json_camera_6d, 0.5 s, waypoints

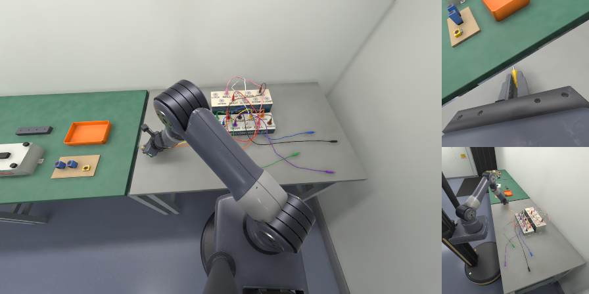R -374 4 831, -73 18 66, 23 -85 48, 11. Base. Camera 740, 0 -50 -87
{"arm": {"position": [-0.374, 0.004, 0.831], "rotation": [-0.643, -0.503, -0.578, 0.230, -0.846, 0.480], "gripper": 0.011}, "base": [0.000, 0.000, 0.000]}

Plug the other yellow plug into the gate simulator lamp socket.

{"arm": {"position": [-0.313, -0.083, 0.731], "rotation": [-0.751, -0.468, -0.465, 0.231, -0.846, 0.480], "gripper": 0.000}, "base": [0.000, 0.000, 0.000]}
